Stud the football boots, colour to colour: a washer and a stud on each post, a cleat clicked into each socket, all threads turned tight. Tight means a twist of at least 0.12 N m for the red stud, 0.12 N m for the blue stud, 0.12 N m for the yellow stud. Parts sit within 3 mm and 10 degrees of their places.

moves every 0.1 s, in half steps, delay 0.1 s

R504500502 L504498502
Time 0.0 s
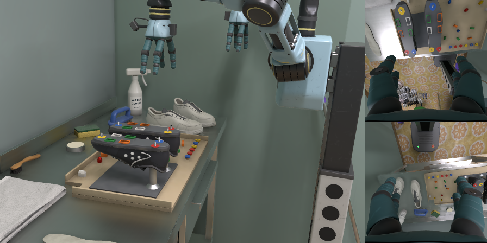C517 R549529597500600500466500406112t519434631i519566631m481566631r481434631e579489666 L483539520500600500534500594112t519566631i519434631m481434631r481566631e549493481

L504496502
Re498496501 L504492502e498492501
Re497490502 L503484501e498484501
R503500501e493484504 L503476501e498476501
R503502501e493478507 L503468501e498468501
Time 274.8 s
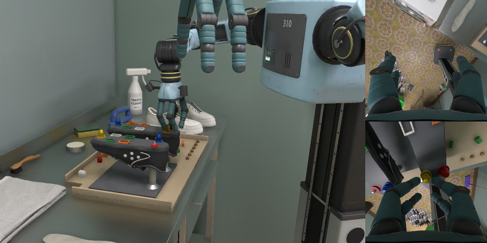C517 R494584522507600496549500587019t519482631i519518631m481518631r481483631e514521597 L508513372500600500477500597112t519566631i519434631m481434631r481566631e584467377

R498498501t500505500i500496500m500495500r500504500
hold
R498500501t500505500i500496500m500495500
Ri500496500m500497500r500504501
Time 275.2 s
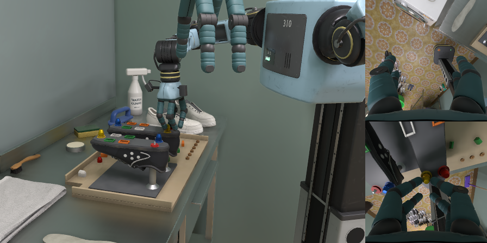C517 R494583522507600496549500587013t519486631i519515631m481513631r481486631e514521597 L508513372500600500477500597112t519566631i519434631m481434631r481566631e584467377

R501502502t500506498i500492497m500493497r500507498
R500504500500508500500
R498504497499544498500t500507497i500490496m500493497r500506497
R493504493499588498500t500506498i500491497e500498500
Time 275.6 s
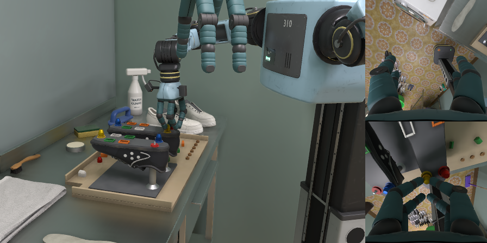C517 R493584522507600496555500584009t519488631i519514630m481507628r481492629e514521597 L508513372500600500477500597112t519566631i519434631m481434631r481566631e584467377

R489504491500620500500
R484504491500634500500m500498500
R484504494498638501500
R482504498498640501500
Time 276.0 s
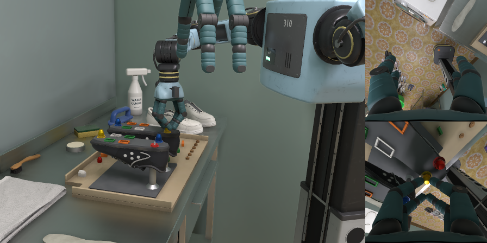C517 R491584520502600492596500527009t519489631i519514630m481506629r481493629e514521597 L508513372500600500477500597112t519566631i519434631m481434631r481566631e584467377

R482504502497640499500
R482504505497640499500
R482504510497640499500e500498500
R485504513500640500500e497498499
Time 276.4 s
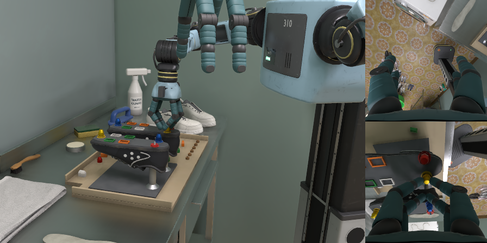C517 R487584521496600493587500450009t519489631i519514630m481506629r481493629e515522597 L508513372500600500477500597112t519566631i519434631m481434631r481566631e584467377

R487504516500640500500e499504498
R491504518500640500500e500504500
R495504521498640501500e503506501
R499504520498640501500
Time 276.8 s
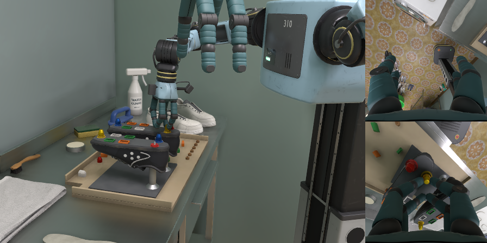C517 R485584524492600498524500403008t519489631i519513630m481506629r481493629e515522597 L508513372500600500477500597112t519566631i519434631m481434631r481566631e584467377

R502504521500640500500
R506504520500640500500
R511504519501640502500
R513504515501634502500
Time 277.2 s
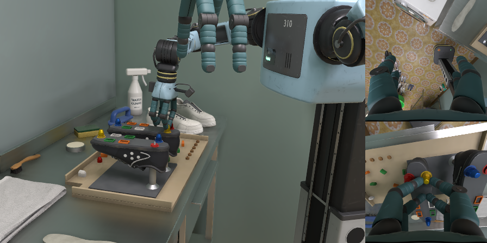C517 R486584527493600504447500415008t519489631i519513630m481506629r481493629e515523597 L508513372500600500477500597112t519566631i519434631m481434631r481566631e584467377

R510504510501596502500
R506504505500554500500
R502504503
hold
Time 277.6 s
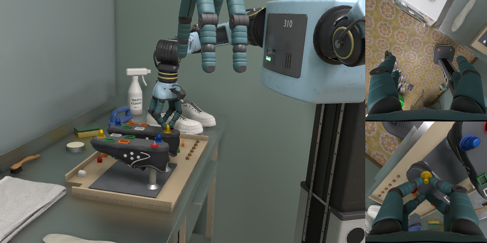C517 R487584528496600507417500444008t519488631i519513630m481506629r481493629e515524597 L508513372500600500477500597112t519566631i519434631m481434631r481566631e584467377

hold
hold
R501502502t500503499i500496499m500499500r500501500
R503500501501492502500t500501500i500501500m500499500r500499500
R498500497501456502500t500498500i500502500m500502500r500498500
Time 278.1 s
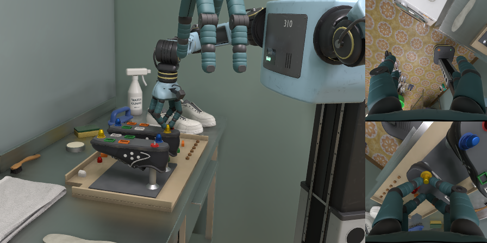C517 R487584528496600507417500444009t519488631i519513631m481506629r481492629e515524597 L508513372500600500477500597112t519566631i519434631m481434631r481566631e584467377

R494500492500412500500t500496500i500504500m500505500r500496500
R493500486500380500500t500495500i500504500r500496500e497488502
R493500483498366501500
R496498483498364501500i500501500m500505501r500496501
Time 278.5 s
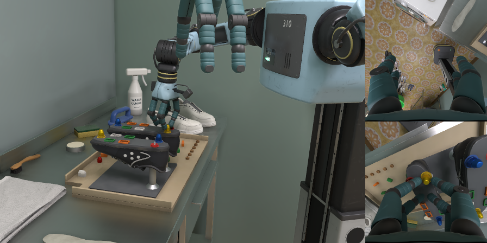C517 R486584526492600503462500407018t519483631i519518631m481511629r481488629e515523597 L508513372500600500477500597112t519566631i519434631m481434631r481566631e584467377

R499498481498362501500m500506501r500496501
R505500482500362500500r500496502
R508500483501362502500m500504501r500497501
R510500483501362502500r500497501
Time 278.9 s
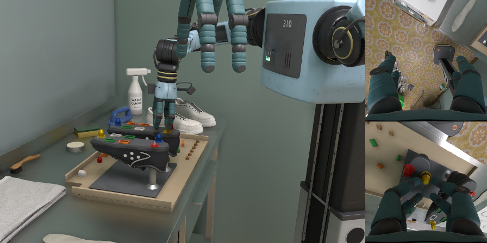C517 R486584523492600497540500408019t519482631i519518631m481516630r481484630e515522597 L508513373500600500477500597112t519566631i519434631m481434631r481566631e584467377

R514500485498362501500
R518500488500362500500
R520498491500362500500e496494498
R521498495500360500500e494488499
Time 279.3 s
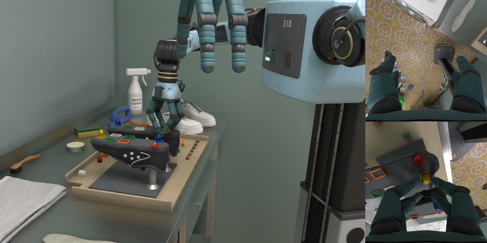C517 R489584521497600492593500465019t519482631i519518631m481517631r481482631e515522597 L508513372500600500477500597112t519566631i519434631m481434631r481566631e584467377

R522498500500360500500
R522500504500362500500
R520500508500362500500
R520500511500362500500
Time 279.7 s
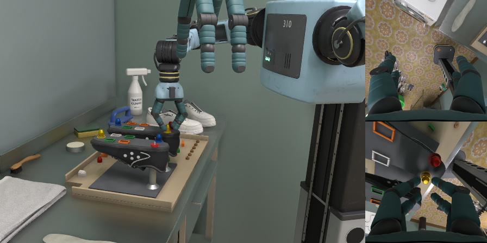C517 R492584521504600493590500543019t519482631i519518631m481517631r481482631e514520597 L508513372500600500477500597112t519566631i519434631m481434631r481566631e584467377

R516500513500368500500
R512500511499406498500
R507498507499448498500
hold
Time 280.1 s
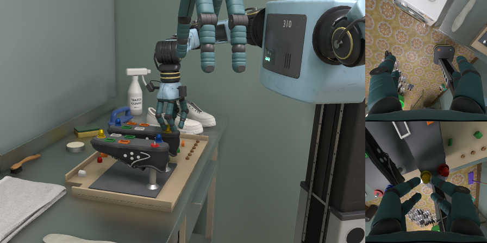C517 R494584522508600496551500586019t519482631i519518631m481517631r481482631e514520597 L508513372500600500477500597112t519566631i519434631m481434631r481566631e584467377

hold
hold
hold
R500500500t500505500i500496500m500496500r500504500
hold
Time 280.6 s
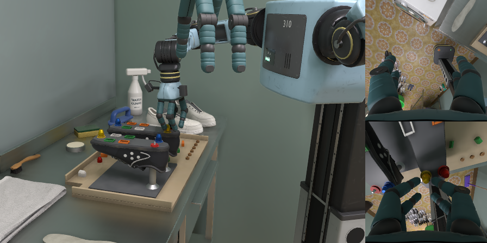C517 R494584522508600496549500587017t519483631i519517631m481517631r481483631e514520597 L508513372500600500477500597112t519566631i519434631m481434631r481566631e584467377

R500500500499500503500t500505500m500496500r500505500
Rt500501500i500496500m500496500r500504500
R501502502t500506497i500492497m500493497r500507497
R501504502500508500500
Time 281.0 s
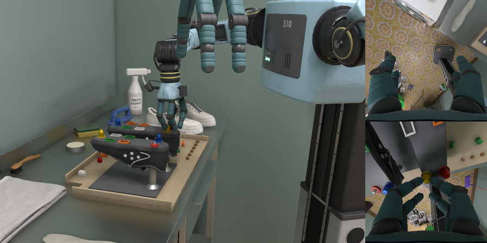C517 R494584522507600496549500587011t519487631i519514631m481511630r481489630e514520597 L508513372500600500477500597112t519566631i519434631m481434631r481566631e584467377

R496504498500546500500t500506498i500491497m500494498r500506498
R492504491500588500500m500497499
R486502490500620500500
R484502491499634498500e500500500
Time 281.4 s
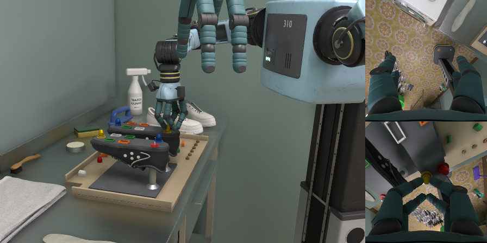C517 R492584521505600494578500562009t518488631i519514631m481507628r481493629e514521597 L508513372500600500477500597112t519566631i519434631m481434631r481566631e584467377

R482504495497638499500
R482504498497640499500
R482504502498640501500
R483502507500640500500
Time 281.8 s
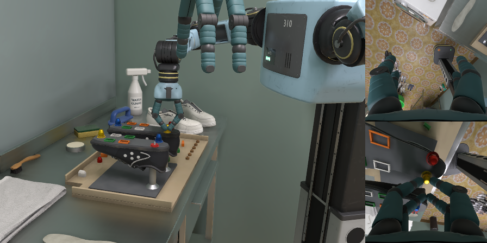C517 R489584520499600491599500488009t518488631i519514631m481507628r481493629e515521597 L508513372500600500477500597112t519566631i519434631m481434631r481566631e584467377

R483502511500640500500
R486504515497640499500
R490504517498640501500e500500500
R492504520498640501500
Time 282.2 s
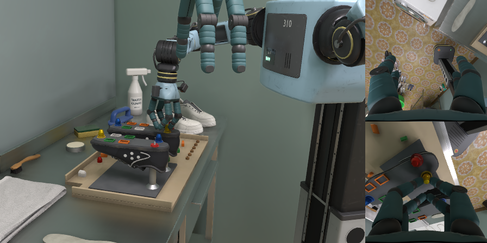C517 R486584522493600495560500420009t518488631i519514631m481507628r481493629e515522597 L508513372500600500477500597112t519566631i519434631m481434631r481566631e584467377

R495504521500640500500
R499502520500640500500
R505504521500640500500
R507504522498640501500
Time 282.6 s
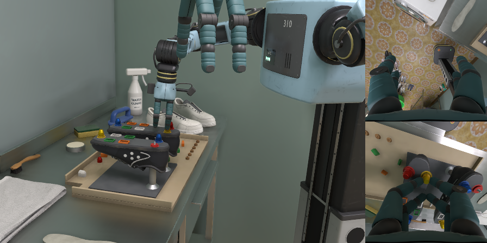C517 R485584526492600502484500401009t518488631i519513631m481507628r481493629e515523597 L508513373500600500477500597112t519566631i519434631m481434631r481566631e584467377

R511504519498640501500
R514504517500634500500
R511502509500596500500
R506504505
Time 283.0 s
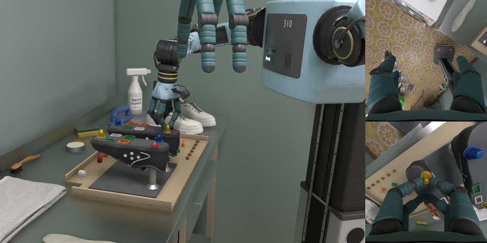C517 R487584528495600506422500437009t518488631i519513631m481507628r481493629e515524597 L508513373500600500477500597112t519566631i519434631m481434631r481566631e584467377

R504504502500520500500
hold
hold
hold
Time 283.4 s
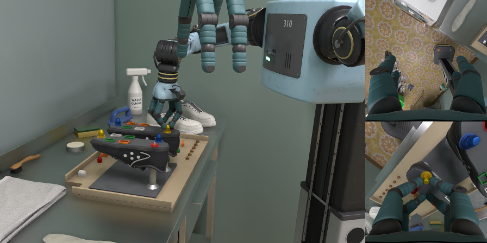C517 R487584529495600507417500444009t518488631i519513631m481507628r481493629e515524597 L508513372500600500477500597112t519566631i519434631m481434631r481566631e584467377

R503502501t500503500i500496499m500499500r500501500
R502500499501492502500t500501500i500501500m500499500r500499500
R499500496501456502500t500498500i500502500m500502500r500498500
R493502490501412502500t500496500i500504500m500504500r500496500e494488499
R491502487500380500500m500505500r500496500e496490498
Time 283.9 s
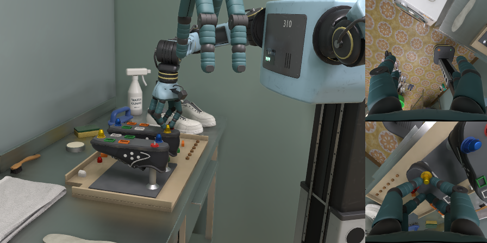C517 R487584528494600506430500428014t518486631i519516631m481509629r481491629e515524597 L508513373500600500477500597112t519566631i519434631m481434631r481566631e584467377

R492500484500368500500t500497500e497490499
R496498483500364500500i500499500m500502500
R499498481501362502500i500499500m500503501r500496501
R504498481501362502500t500499500i500500501m500504502r500495501
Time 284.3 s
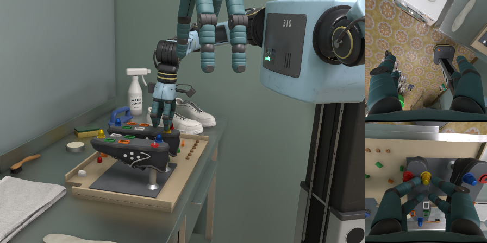C517 R486584525492600500501500400018t518483631i519517631m481513629r481488629e515522597 L508513372500600500477500597112t519566631i519434631m481434631r481566631e584467377

R508500483500362500500i500501500m500504502
R510500483500362500500m500504501r500496501
R514500485500360500500m500503501
R518498488498360501500
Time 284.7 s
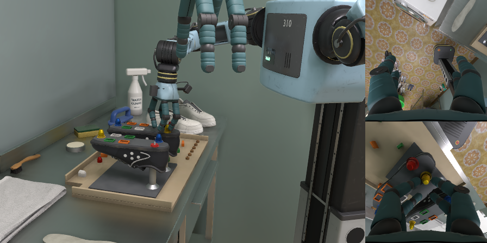C517 R487584521494600494572500431019t518482631i519518631m481517631r481483630e515522597 L508513372500600500477500597112t519566631i519434631m481434631r481566631e584467377

R520498491500360500500e496488501
R521498495500362500500e496488501
R522498500500362500500
R522500504500362500500
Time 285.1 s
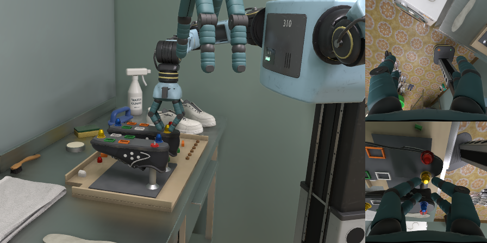C517 R490584520500600491600500504019t518482631i519518631m481518631r481482631e514521597 L508513372500600500477500597112t519566631i519434631m481434631r481566631e584467377

R522500507500362500500
R520500511500362500500
R516498513500368500500
R512498511500406500500
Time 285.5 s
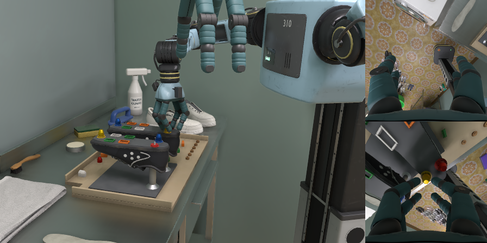C517 R493584522506600494567500574019t518482631i519518631m481518631r481482631e514520597 L508513372500600500477500597112t519566631i519434631m481434631r481566631e584467377

R507498507500448500500
R504500502
hold
hold
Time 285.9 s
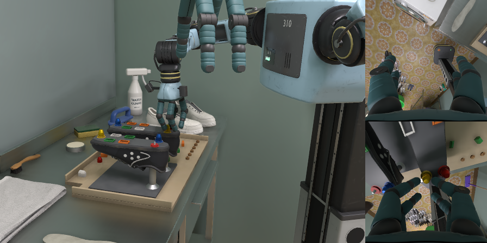C517 R494584522507600496549500587019t518482631i519518631m481518631r481482631e514520597 L508513372500600500477500597112t519566631i519434631m481434631r481566631e584467377

hold
R501498502t500505500i500496500m500495500r500504500
R499498503
Rt500505500i500496500m500495500r500504500
Ri500500501m500497500r500504500
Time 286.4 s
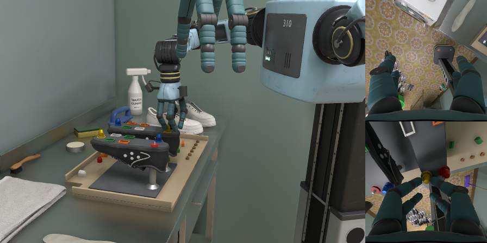C517 R494584522508600496549500587013t518486631i519515631m481513631r481486631e514520597 L508513372500600500477500597112t519566631i519434631m481434631r481566631e584467377

R501502502t500506498i500492497m500492497r500507498
R500504500498508501500
R496504498498544501500t500506497i500489496m500493497r500506497
R493502493500588500500t500505498i500490497r500504499
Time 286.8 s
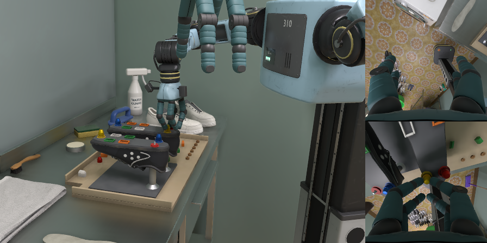C517 R493584522507600495555500584010t518488631i519514631m481507629r481492629e514521597 L508513372500600500477500597112t519566631i519434631m481434631r481566631e584467377

R487502492499620498500
R484502491499634498500i500491497e500500500
R482502495497638499500r500502499e502496503
R482502498498640501500
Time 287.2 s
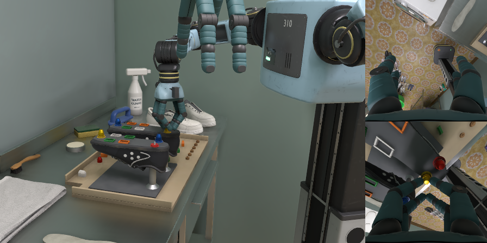C517 R491584520502600492596500527009t518488631i519514631m481506629r481493629e514521597 L508514372500600500477500597112t519566631i519434631m481434631r481566631e584467377

R481504503500640500500
R480504506499640498500
R483502511499640498500
R486502515498640501500
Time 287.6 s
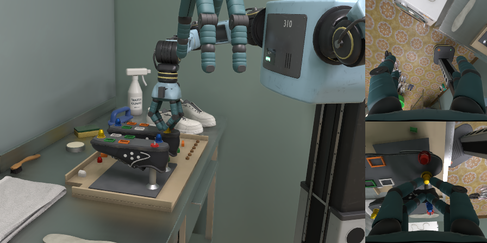C517 R487584521496600493587500450009t518488631i519514631m481506629r481493629e515521597 L508513372500600500477500597112t519566631i519434631m481434631r481566631e584467377

R490504517498640501500
R491504518500640500500
R495502521500640500500
R500502522500640500500e499502498
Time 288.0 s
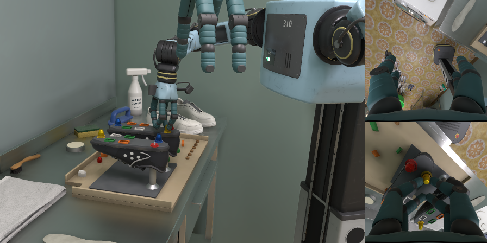C517 R485584524492600498524500403009t518488631i519514631m481506629r481493629e515523597 L508513373500600500477500597112t519566631i519434631m481434631r481566631e584467377

R503502522500640500500e499500498
R507504522500640500500
R511504519500640500500
R514502517500634500500
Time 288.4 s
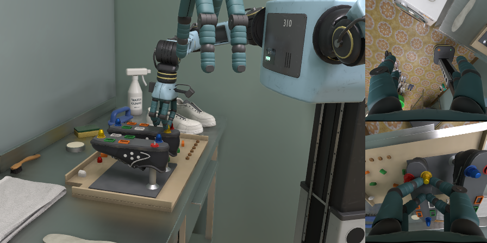C517 R486584527493600504447500415009t518488631i519513631m481506629r481493629e515523597 L508513372500600500477500597112t519566631i519434631m481434631r481566631e584467377

R511502512500596500500
R507502507501554502500
R504504502
hold
